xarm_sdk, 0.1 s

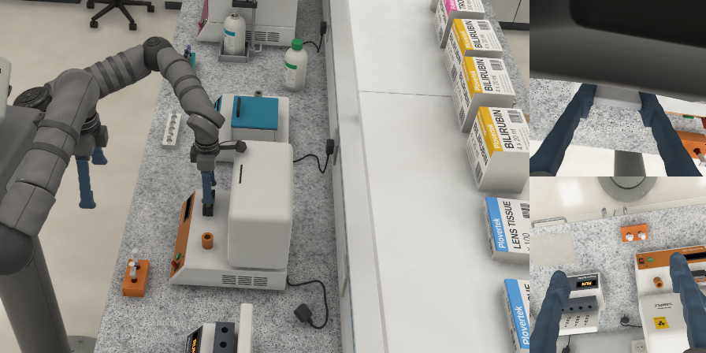R 325 -94 443, 0 0 -100, -14 99 0, 124. L 520 206 160, 2 0 -100, 11 -99 0, 54. Camera 813 -1083 1478, -8 72 -69, 99 15 5
right.set_servo_cartesian([325.5, -94.3, 442.9, 179.9, 0.0, -171.7])
right.set_gripper_position(850)
left.set_servo_cartesian([520.3, 206.0, 159.8, -179.9, -1.1, 6.2])
left.set_gripper_position(373)

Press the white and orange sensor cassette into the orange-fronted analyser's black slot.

right.set_servo_cartesian([339.7, -94.1, 433.9, 179.4, 0.3, -176.7])
right.set_gripper_position(576)
left.set_servo_cartesian([519.6, 206.3, 154.8, -180.1, -0.5, 6.2])
left.set_gripper_position(552)
